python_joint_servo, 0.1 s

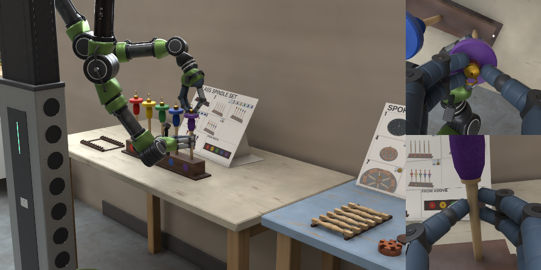R joints 56 -14 50 91 -89 -54, 378 -277 145, 99 -12 0, -12 -99 0, 6, tips 0 -12 145, 12 12 146, -12 12 146. L joints -56 23 73 16 -61 155, 386 -280 261, -1 3 -100, 20 -98 -4, 13, tips 0 17 145, 12 -13 146, -12 -13 146. Torso joints 837. Base. Camera -1142 -1767 740, 70 66 -26, 68 -73 0
right.servo_j([0.970, -0.238, 0.864, 1.591, -1.552, -0.947])
right.gripper.move(0.006)
right.move_thumb(0.000, -0.012, 0.145)
right.move_index(0.012, 0.012, 0.146)
right.move_middle(-0.012, 0.012, 0.146)
left.servo_j([-0.981, 0.406, 1.270, 0.273, -1.067, 2.697])
left.gripper.move(0.013)
left.move_thumb(0.000, 0.017, 0.145)
left.move_index(0.012, -0.013, 0.146)
left.move_middle(-0.012, -0.013, 0.146)
torso.move(0.837)
base.move(0.000, 0.000, 0.000)

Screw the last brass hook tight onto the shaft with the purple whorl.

right.servo_j([0.993, -0.221, 0.852, 1.544, -1.586, -0.942])
right.gripper.move(0.000)
right.move_thumb(0.000, 0.001, 0.139)
right.move_index(0.012, 0.003, 0.142)
right.move_middle(-0.012, 0.001, 0.142)
left.servo_j([-0.969, 0.416, 1.252, 0.363, -1.102, 2.535])
left.gripper.move(0.000)
left.move_thumb(0.000, 0.005, 0.140)
left.move_index(0.012, -0.006, 0.143)
left.move_middle(-0.012, -0.005, 0.143)
